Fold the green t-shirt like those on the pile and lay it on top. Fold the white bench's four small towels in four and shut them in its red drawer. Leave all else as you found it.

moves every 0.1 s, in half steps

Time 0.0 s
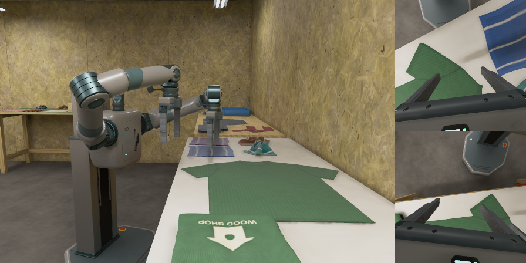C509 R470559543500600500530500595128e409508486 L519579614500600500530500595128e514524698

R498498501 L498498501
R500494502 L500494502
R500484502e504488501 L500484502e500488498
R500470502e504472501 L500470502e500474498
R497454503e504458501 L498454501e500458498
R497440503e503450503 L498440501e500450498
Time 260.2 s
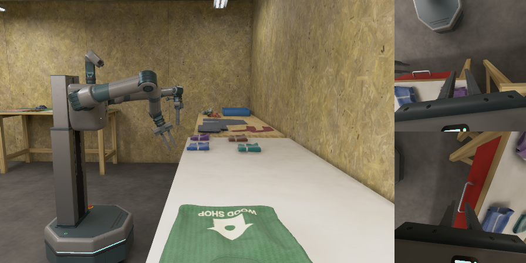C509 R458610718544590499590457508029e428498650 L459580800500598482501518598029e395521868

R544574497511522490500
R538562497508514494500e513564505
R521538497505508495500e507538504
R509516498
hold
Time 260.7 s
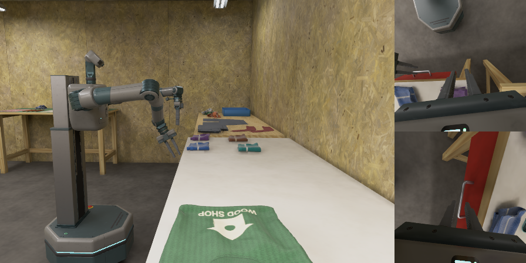C509 R464621718547588499588453499029e430509651 L459580800500598482501518598029e395521868

hold
hold
R504508499e502520499
R511518499e503534495
R517530498e504556484
R521538497
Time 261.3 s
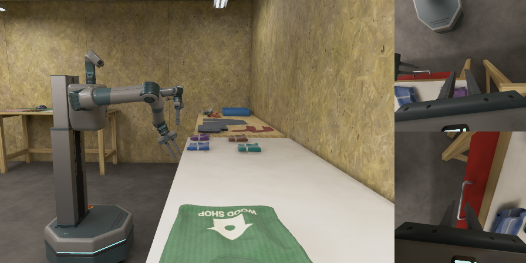C509 R466623718547588499588453499029e431514650 L459580800500598482501518598029e395521868

R523542498
R523542498
R519536499
R515528498
hold
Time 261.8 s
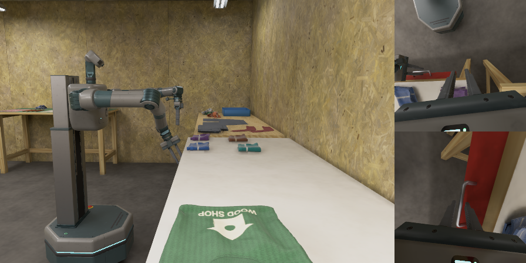C509 R471632718547588499588453499029e431522650 L459580800500598482501518598029e395521868

hold
hold
R498500500500500500471
hold
hold
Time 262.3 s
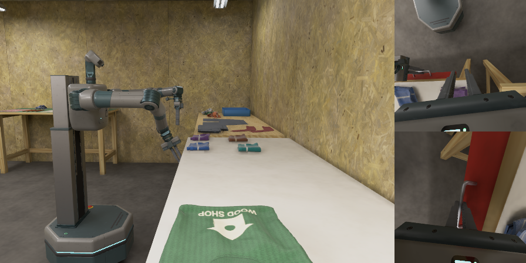C509 R472633718547588499588453499011e431523650 L459580800500598482501518598029e395521868

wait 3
R494498499
R488498499
R480498499
R471498499
R457498500
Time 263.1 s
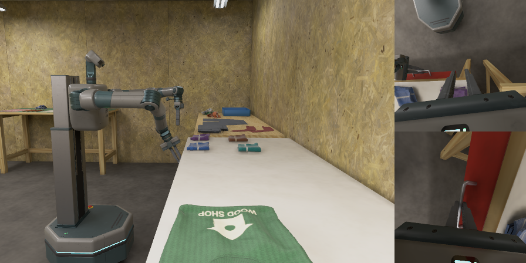C509 R470633718548588499588452499012e432523649 L460580800500598482501518598029e395521868

R444498500e500502500
R434498500501500504500e500498500
R426500500500500508500e500498500
R419500500501500513500e500494500
R413500501500500516500e500496500
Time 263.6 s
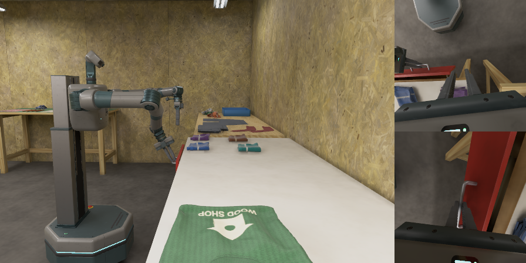C509 R459633718545589499589455498012e431523649 L459580800500598482501518598029e395521868

R409500502500500516500e500496498
R407500501500500516500
R407500500500500516500
R407500500500500516500
R407500500500500516500
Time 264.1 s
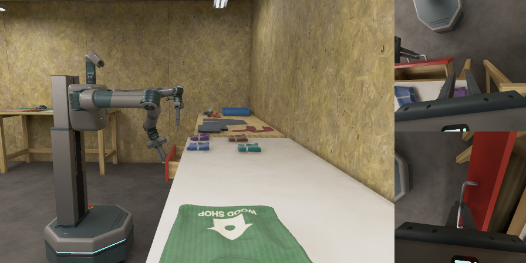C509 R442633718537593499593463498012e431523649 L459580800500598482501518598029e395521868

R407500500500500516500e501502502
R412500499500500516500e501504504
R418500498500500516500e501504504
R426500498500500515500e500504506
R435500498501500513500e500504506
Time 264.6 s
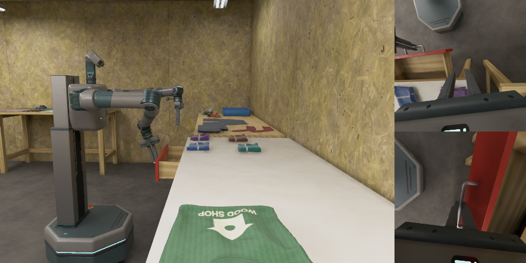C509 R428633719529596499596471498012e432524650 L459580800500598482501518598029e395521868

R443500496500500510500e503510503
R451500496500500510500e500506500
R464502495
hold
hold
